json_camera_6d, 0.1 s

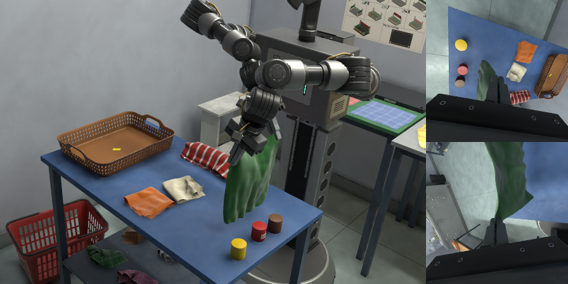R 200 -17 1516, 34 94 0, -64 23 73, 2. L 57 52 1362, -35 73 59, -65 -64 41, 2. Base. Camera 947, 7 -88 -47
{"right": {"position": [0.200, -0.017, 1.516], "rotation": [-0.688, 0.245, -0.683, -0.642, 0.233, 0.730], "gripper": 0.002}, "left": {"position": [0.057, 0.052, 1.362], "rotation": [-0.677, 0.245, -0.694, -0.649, -0.643, 0.406], "gripper": 0.002}, "base": [0.000, 0.000, 0.000]}

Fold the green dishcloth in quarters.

{"right": {"position": [0.200, -0.017, 1.516], "rotation": [-0.689, 0.245, -0.682, -0.642, 0.232, 0.731], "gripper": 0.000}, "left": {"position": [0.057, 0.052, 1.361], "rotation": [-0.676, 0.246, -0.694, -0.650, -0.643, 0.405], "gripper": 0.000}, "base": [0.000, 0.000, 0.000]}
